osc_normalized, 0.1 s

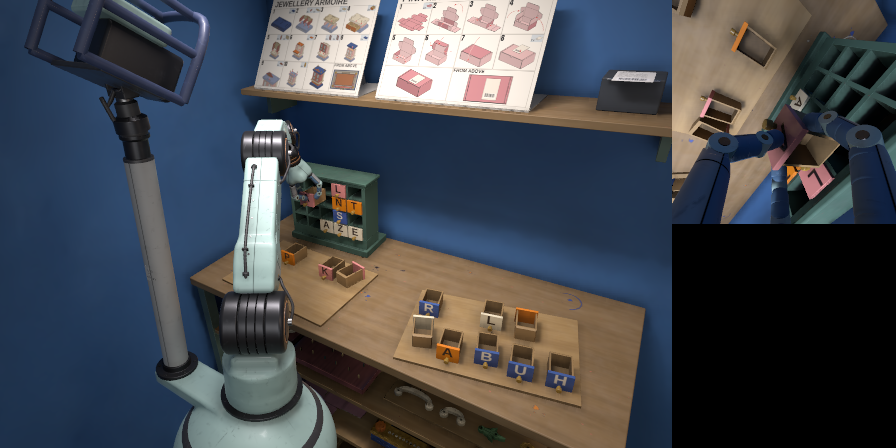R 598 358 255, 34 0 -94, 94 3 34, 34, tips 0 -9 141, 31 12 146, -31 11 146. Base. Camera -458 -532 871, 71 52 -47, 56 -82 -6

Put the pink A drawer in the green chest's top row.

[0.008, -0.002, -0.001, 0.000, 0.000, 0.000, 0.73, 0.000, 0.000, 0.000, 0.000, 0.000, 0.000, 0.000, 0.000, 0.000, 0.000, 0.000, 0.000]
